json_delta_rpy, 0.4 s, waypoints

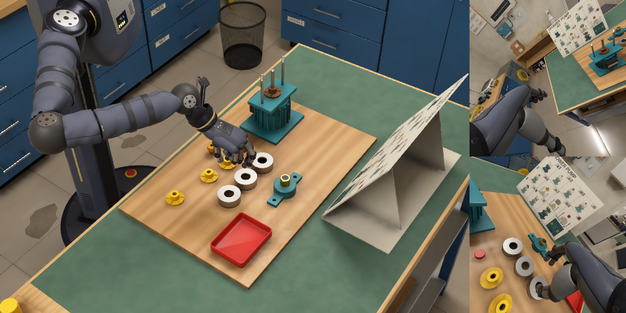R 534 -311 124, 0 0 -100, 100 9 0, 49, tips 15 15 125, 24 80 126, 6 78 125, -10 40 66, -21 39 60. L 392 328 331, 0 0 -100, -99 17 0, 96, tips 15 12 123, 21 -106 124, 4 -106 125, -13 -107 122, -28 -104 102. Base. Camera 908 -1399 1261, -23 68 -70, 96 29 -3

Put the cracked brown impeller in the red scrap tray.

{"right": {"position": {"x": 7.7, "y": 73.1, "z": 64.6}, "rotation": {"roll": 0.0, "pitch": 0.2, "yaw": 0.0}, "grip": 0.35, "thumb": {"thumb_x": 0.0, "thumb_y": 8.2, "thumb_z": 0.1}, "index": {"index_x": 0.0, "index_y": -8.7, "index_z": 0.0}, "middle": {"middle_x": 0.0, "middle_y": -7.1, "middle_z": 0.0}, "ring": {"ring_x": 0.0, "ring_y": 0.1, "ring_z": 0.4}, "little": {"little_x": 0.3, "little_y": 0.2, "little_z": 0.4}}, "left": {"position": {"x": 0.4, "y": 0.5, "z": -0.2}}}
